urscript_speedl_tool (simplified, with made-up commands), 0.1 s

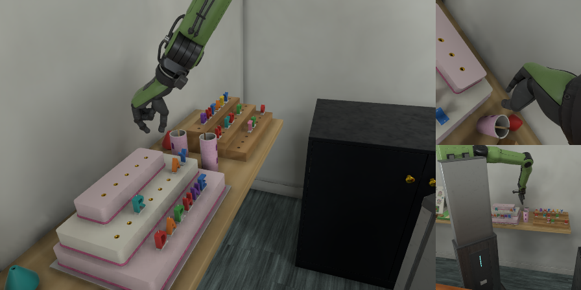R -178 341 725, 3 98 17, -100 2 4, 10, tips 15 29 124, 15 65 125, 6 44 74, -10 41 66. Base. Camera 478, -2 48 88, 100 4 0

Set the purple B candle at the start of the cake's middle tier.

speedl(in_tool([-0.202, -0.089, 0.037, 0.16, 0.29, 0.05]), a=5)
rq_move(227)
set_thumb([0.000, 0.000, 0.000])
set_index([0.000, 0.000, 0.000])
set_middle([0.000, 0.000, 0.000])
set_ring([0.000, 0.000, 0.000])
set_base([0.000, 0.000, 0.00])
